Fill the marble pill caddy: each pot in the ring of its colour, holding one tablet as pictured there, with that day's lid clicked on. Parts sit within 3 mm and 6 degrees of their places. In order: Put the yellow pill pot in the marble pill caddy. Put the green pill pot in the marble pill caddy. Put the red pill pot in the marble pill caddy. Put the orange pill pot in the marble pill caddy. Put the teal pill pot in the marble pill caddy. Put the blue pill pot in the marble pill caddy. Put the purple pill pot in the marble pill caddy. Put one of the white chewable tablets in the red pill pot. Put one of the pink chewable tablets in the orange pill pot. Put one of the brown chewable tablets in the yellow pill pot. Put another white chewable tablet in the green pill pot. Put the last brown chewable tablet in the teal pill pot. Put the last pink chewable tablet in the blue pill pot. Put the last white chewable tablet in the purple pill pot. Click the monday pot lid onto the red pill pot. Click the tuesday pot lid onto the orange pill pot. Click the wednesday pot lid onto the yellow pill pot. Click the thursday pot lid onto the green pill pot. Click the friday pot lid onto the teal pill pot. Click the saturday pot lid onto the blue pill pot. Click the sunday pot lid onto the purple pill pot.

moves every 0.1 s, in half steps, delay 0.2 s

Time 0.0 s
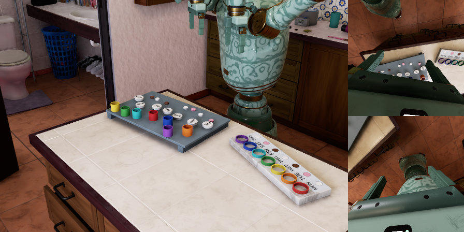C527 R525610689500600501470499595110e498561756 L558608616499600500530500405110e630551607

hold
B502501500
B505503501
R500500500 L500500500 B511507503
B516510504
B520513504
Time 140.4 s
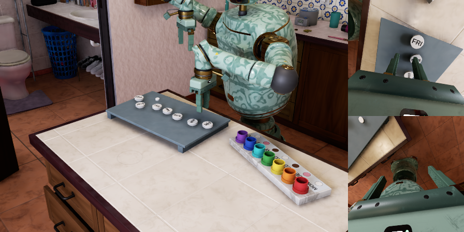C527 R513623673500600501466499594110e491573742 L525654572500600499440500420035e584611537

L432506583
L433508581502500501500
L433510581
L432510583
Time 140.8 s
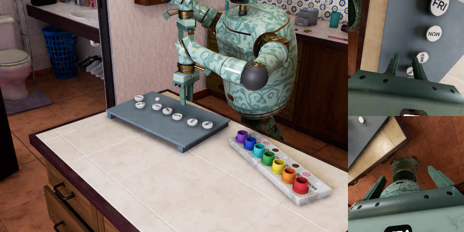C527 R513623673500600501466499594110e491573742 L508655592500600499440500420035e562610545

L431510580
L434510575e430512569
L440510571e439514568
L449508560e452510559
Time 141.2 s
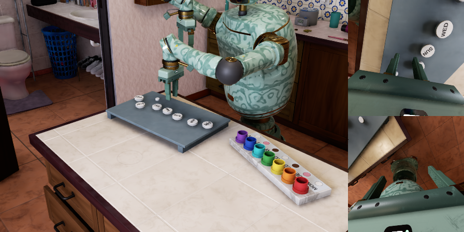C527 R513623673500600501466499594110e491573742 L494657609500600500440500420035e544611558

L460506547e466508548
L472504531
L482504518
L491502509
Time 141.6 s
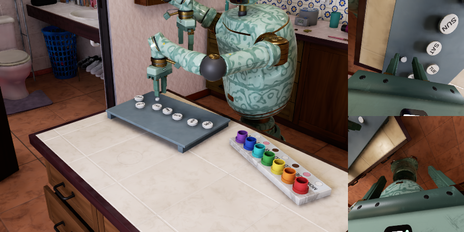C527 R513623673500600501466499594110e491573742 L483659622500600500440500420035e533612571

hold
hold
hold
L500508500
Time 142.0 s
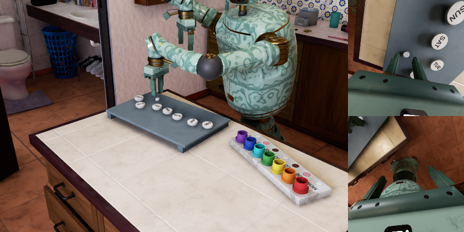C527 R513623673500600501466499594110e491573742 L480660625500600500440500420035e531613574

L500518500
L502524501
L502524501
L502518501
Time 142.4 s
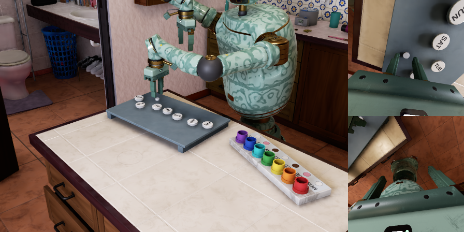C527 R513623673500600501466499594110e491573742 L480662625500600500440500420035e531614574

L500512500
hold
hold
L502498501500500500481
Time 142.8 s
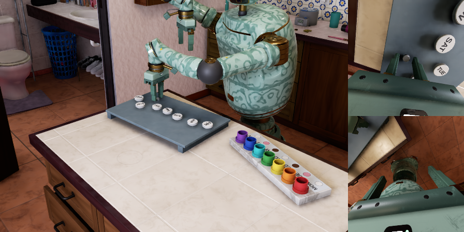C527 R513623673500600501466499594110e491573742 L480666625500600500440500420035e531617574

hold
hold
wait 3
L501482498
L505466494
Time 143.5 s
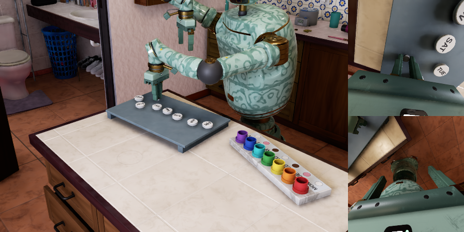C527 R513623673500600501466499594110e491573742 L480666625500600500440500420018e532617574

L525454474
L547452452
L564464431
L573480422
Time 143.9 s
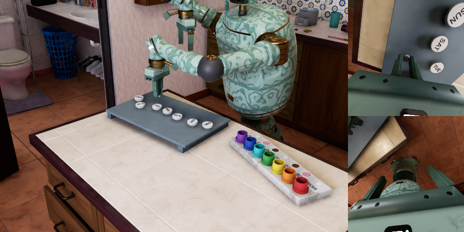C527 R513623674500600501466499594110e491573742 L482660623500600500440500420018e533613571

L576488419e576498423
L577490417e583500429
L578490415e589500434
L577490417
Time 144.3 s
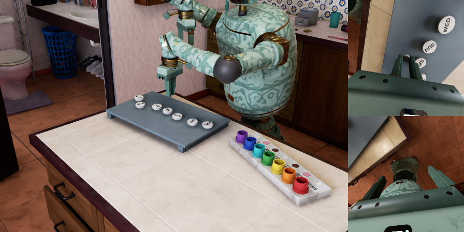C527 R513623673500600501466499594110e491573742 L494655609499600500440500420018e547610555

L577494417
L577496417
L579498418
L580500416
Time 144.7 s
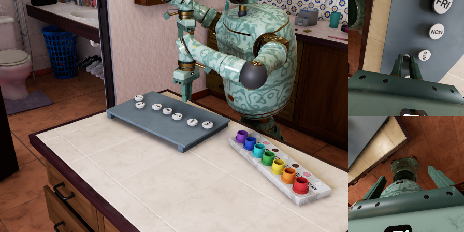C527 R513623673500600501466499594110e491573742 L512653589499600501440500420018e567610542

L577502417
L575504416
L577506417
L577508417498500499500
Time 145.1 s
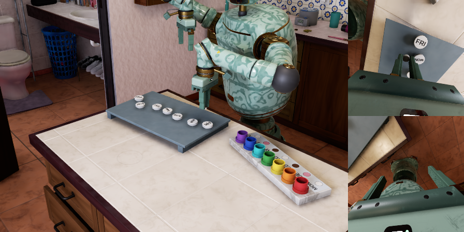C527 R513623673500600501466499594110e491573742 L529653572499600501440500420018e591610536

L573508420
L570508423
L563508432
L553510443
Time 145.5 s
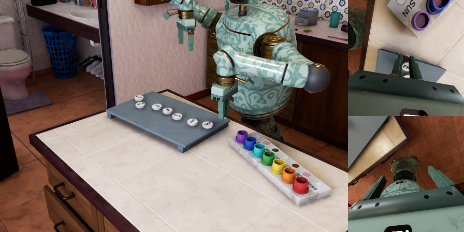C527 R513623673500600501466499594110e491573742 L545655554499600501440500420018e615610537

L540516457
L528522469
L515522483
L505516494
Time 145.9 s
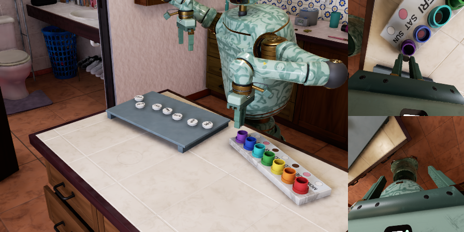C527 R513623673500600501466499594110e491573742 L556657542500600501440500420018e629609542

L502510501
hold
hold
L500498500
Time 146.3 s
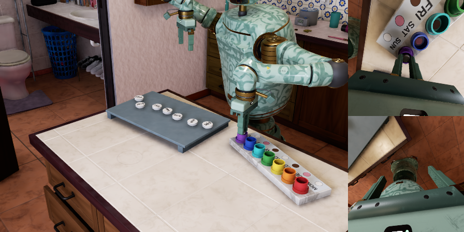C527 R513623673500600501466499594110e491573742 L558661540500600500440500420018e631608543

hold
hold
L500498500500500500506
hold
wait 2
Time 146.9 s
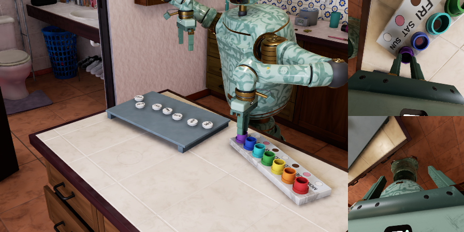C527 R513623673500600501466499594110e491573742 L558661540500600500440500420024e631608543

hold
hold
hold
L496488505
L487476509
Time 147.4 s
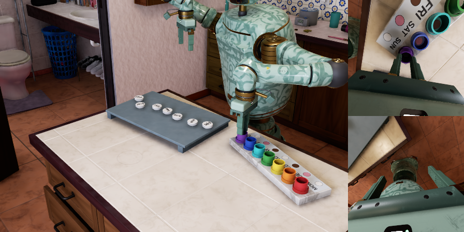C527 R513623673500600501466499594110e491573742 L558661540500600500440500420024e630608543

L464474525
L439478540500500500510
L422486552
L416494555500500500519
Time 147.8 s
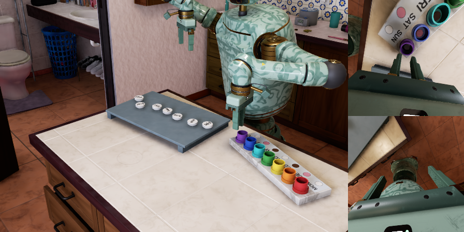C527 R513623673500600501466499594110e491573742 L553657543500600500440500420024e627609541

L415500557
L415504557500500500511e400506490
L420506553
L427506547
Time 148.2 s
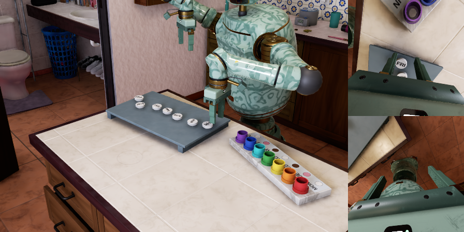C527 R513623673500600501466499594110e491573742 L534656555500600500440500420056e606612536

L441508541
L453506533
L467504522
L481502513
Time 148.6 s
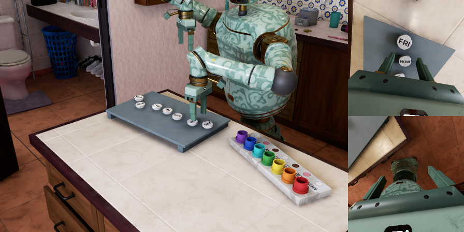C527 R513623673500600501466499594110e491573742 L520658564501600500440500420056e587613537

L490500506
hold
hold
hold
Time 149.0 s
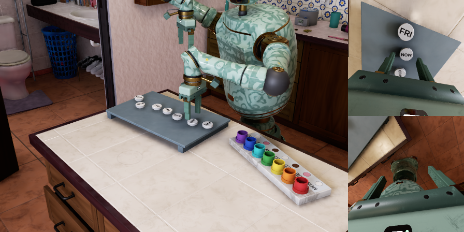C527 R513623673500600501466499594110e491573742 L516658567501600500440500420056e581613538

L502510501
L502522501
L500530500
L501532498
L502524501
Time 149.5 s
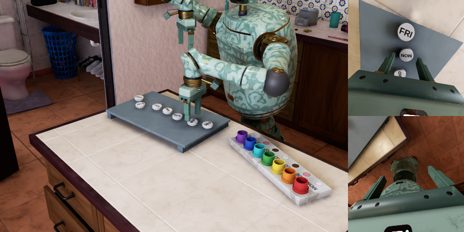C527 R513623673500600501466499594110e491573742 L516660567500600500440500420056e581614538

L502516501
hold
hold
hold
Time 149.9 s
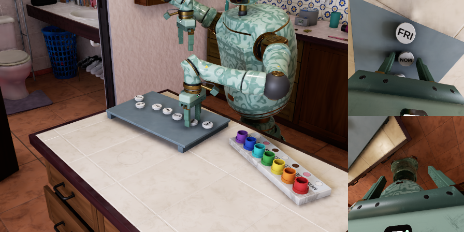C527 R513623673500600501466499594110e491573742 L516666567500600500440500420056e581617538

L502498501500500500478
hold
L500500500
L500500500
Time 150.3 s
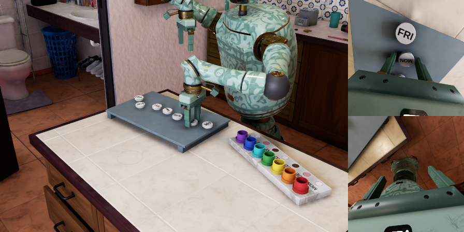C527 R513623673500600501466499594110e491573742 L516666567500600500440500420038e582617538

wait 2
L502484501
L504466497
L517448479
L533440458
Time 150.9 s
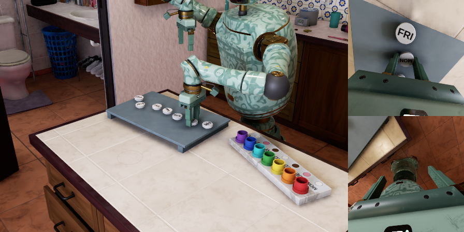C527 R513623673500600501466499594110e491573742 L516665567500600500440500420038e581616538

L551454435
L561474418
L566486412
L566490412
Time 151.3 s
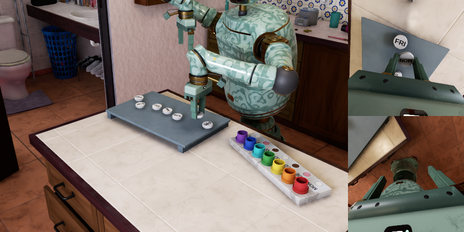C527 R513623673500600501466499594110e491573742 L522654559500600500440500420038e590612536

L566490412
L566490412
L566492412
L568494413
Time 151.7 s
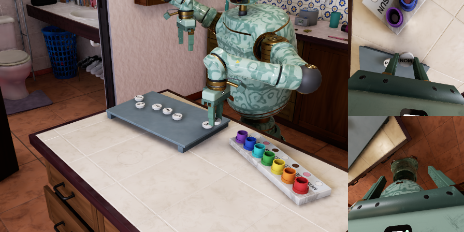C527 R513623673500600501466499594110e491573742 L536652540500600501440501420038e607610536

L568496413
L567498410
L567500410497500501500
L567500410
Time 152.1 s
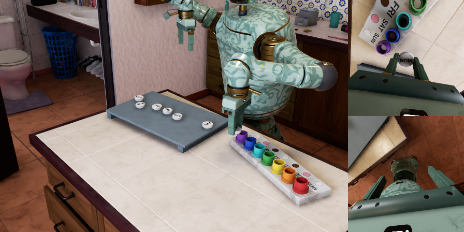C527 R513623673500600501466499594110e491573742 L551651521500600501440501420038e620609539

L566502412
L564504411
L564506411
L564508411
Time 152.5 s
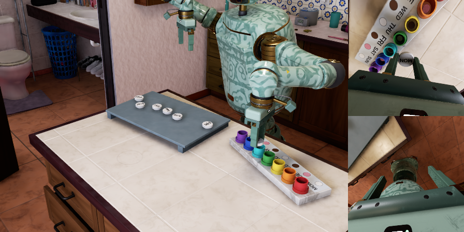C527 R513623673500600501466499594110e491573742 L565651502500600501440500420038e626608541

L563508413
L558506419
L550506433
L537504445
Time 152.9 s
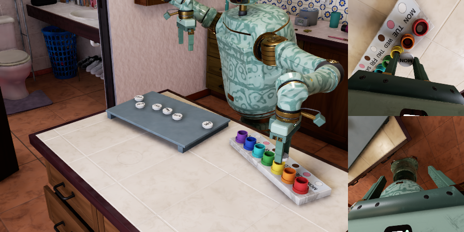C527 R513623673500600501466499594110e491573742 L580653483499600501440501420038e623608540

L525502461
L514502476
L506500487
L502498496498500499500
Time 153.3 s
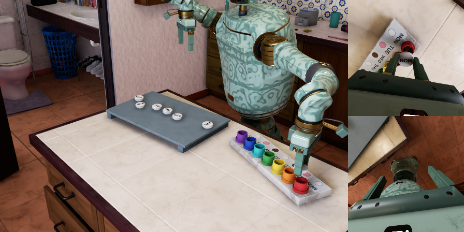C527 R513623673500600501466499594110e491573742 L589654472499600501440500420038e616609538

hold
hold
L499512502
L498524504
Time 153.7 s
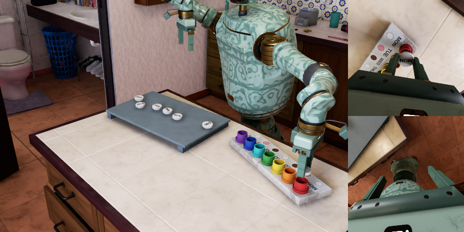C527 R513623673500600501466499594110e491573742 L590654470500600500440500420038e615609537

L501528503
L501528503
L499526502
L500522500
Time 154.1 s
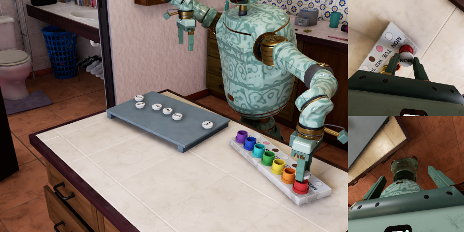C527 R513623673500600501466499594110e491573742 L589658470500600500440500420038e616610538

L500518500
L500522500
L500526500
L500528500
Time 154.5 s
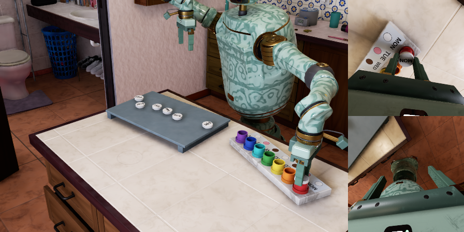C527 R513623674500600501466499594110e491573742 L589662471499600499440499420038e616610538

hold
hold
L499514497
L499502497503500499511
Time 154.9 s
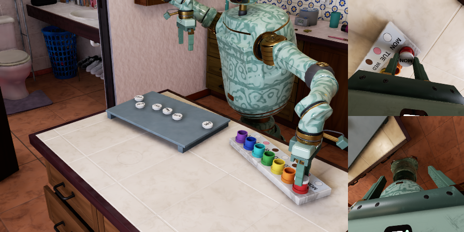C527 R513623674500600501466500594110e491573742 L589662471499600499440499420038e616611538

L500500500
hold
L501494503
hold
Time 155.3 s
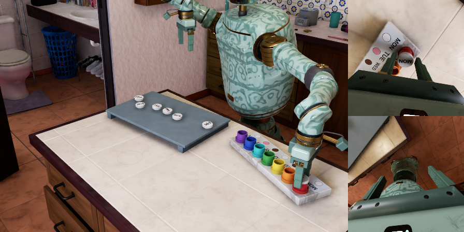C527 R513623673500600501466499594110e491573742 L589663470500600501440500420049e616611538

hold
hold
L499480502
L495464506
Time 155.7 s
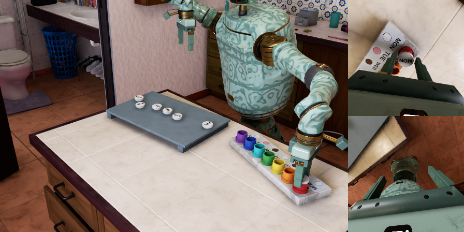C527 R513623673500600501466499594110e491573742 L589662470500600500440500420049e616611538

L475460530
L451464556500500500507
L435476576
L429488584
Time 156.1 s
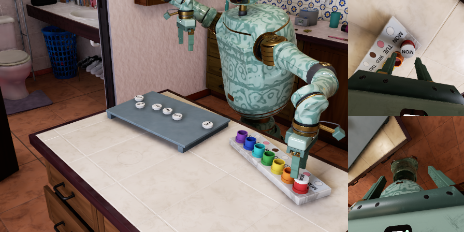C527 R513623673500600501466499594110e491573742 L585656474500600500440500420049e618610538

L426496587
L424496586
L424496586
L424496586
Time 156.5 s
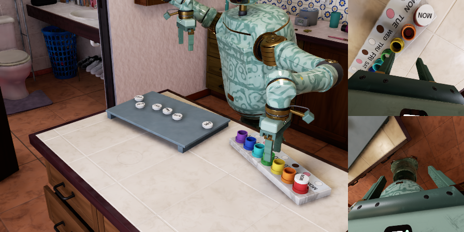C527 R513623673500600501466499594110e491573742 L572653489500600499440499420056e623608540

L426498587
L427498585
L425498584
L424498586
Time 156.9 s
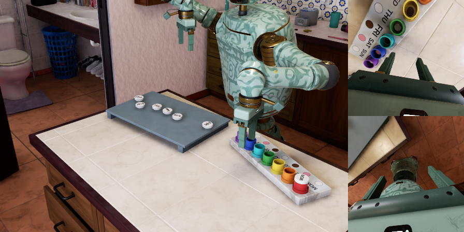C527 R513623673500600501466499594110e491573742 L554652509500600499441499420056e620609539

L424500586e443506489
L425500584e437508492
L426498582e432508494
L427502585
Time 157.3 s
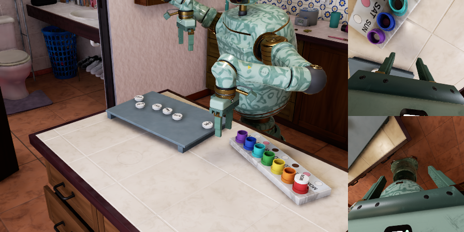C527 R513623673500600501466499594110e491573742 L539652524500600499441500420056e610611536

L426500582
L427502585
L427504583
L427504580
